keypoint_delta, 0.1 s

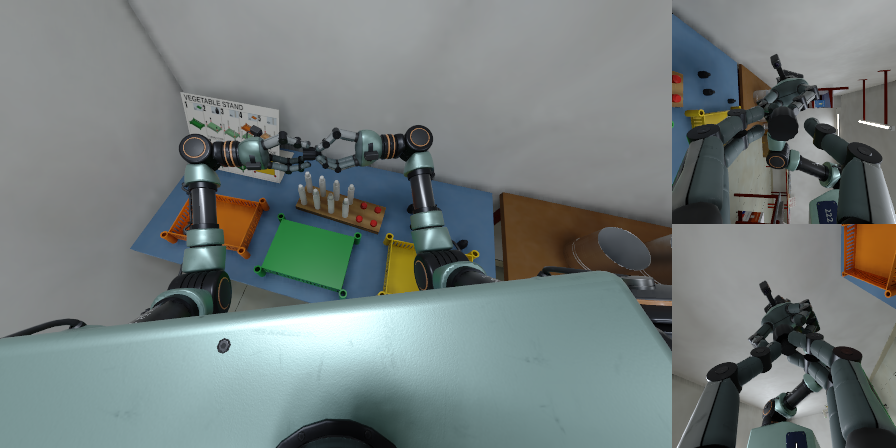R -36 412 405, -99 0 -11, 3 95 -31, 5, tips 0 -10 144, 12 13 146, -12 11 145. L -78 411 400, 99 8 9, 10 -99 -11, 44, tips 0 31 146, 12 -29 147, -12 -30 147. Base. Camera 827, 0 89 45, 100 0 0

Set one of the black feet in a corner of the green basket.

R500500500500505499500496502t500507497i500493497m500495498 L500500500499511501501490499t500492500i500508500m500508500 B500500500
